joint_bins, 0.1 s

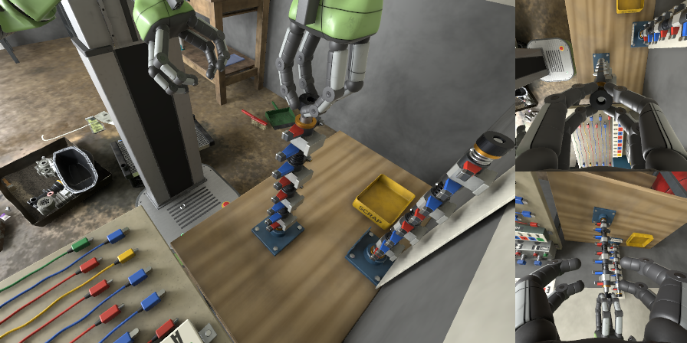R joints -46 -54 49 126 10 -102 -30, 364 -44 1073, 66 14 -74, -21 98 0, 50, tips 18 -33 133, 18 33 132, -18 33 132, -18 -33 132. L joints -22 14 76 22 61 -149 -103, 549 9 1107, -1 0 -100, 100 -9 -1, 8, tips 19 12 145, 18 -12 145, -18 -11 145, -18 11 145. Torso joints 815. Base. Camera 708 -250 1285, -46 48 -75, 68 74 5

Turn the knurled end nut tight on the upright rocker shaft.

128 128 128 128 128 128 128 103 128 128 128 128 128 128 128 128 128 128 128 128 128 128 127 130 130 126 86 0 128 128 128 128 128 128 128 128 128 128 128 128 128 128 128 128
